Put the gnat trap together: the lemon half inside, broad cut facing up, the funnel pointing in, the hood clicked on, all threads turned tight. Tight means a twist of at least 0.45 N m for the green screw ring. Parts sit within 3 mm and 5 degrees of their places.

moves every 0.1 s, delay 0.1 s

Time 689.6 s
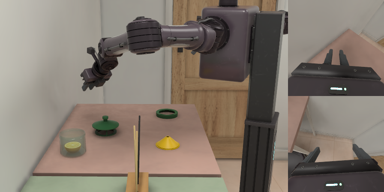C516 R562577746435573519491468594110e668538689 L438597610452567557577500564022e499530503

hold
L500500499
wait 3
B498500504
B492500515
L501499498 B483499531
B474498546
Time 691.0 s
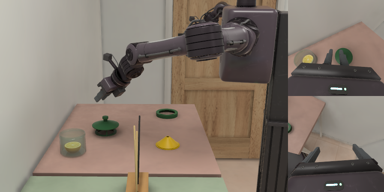C516 R547577729432573503469468589110e663538699 L459597568440567544559500581022e543530479

B470497554
B477498542
B485499527
B494500512
hold
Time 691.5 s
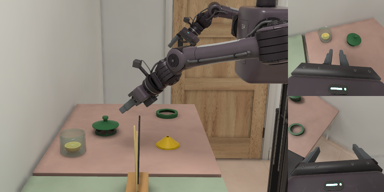C516 R538577714433573490452468582110e657537707 L482597539433567532543500590022e581530467

hold
hold
hold
hold
R497503482498496499496
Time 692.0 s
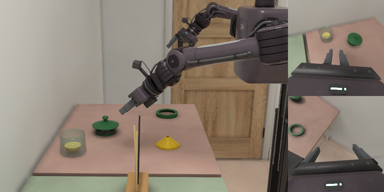C516 R537577714433573490452468582110e657538707 L481598539433567532543500590022e581530467

R489509464496491497500
R483512451495488495500e473498520
R481513443494486495500e467499523
R482514440493485495500e461499522
R484513440493485495500e456500521
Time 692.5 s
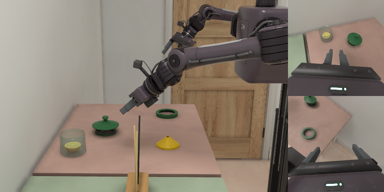C516 R529583691442576471435479573106e642537717 L481598539433567532543500590022e581530467

R484512440492485496500
R483513440492485497500
R482513440492485497500
R483513441492486497500
R484513441493488497500
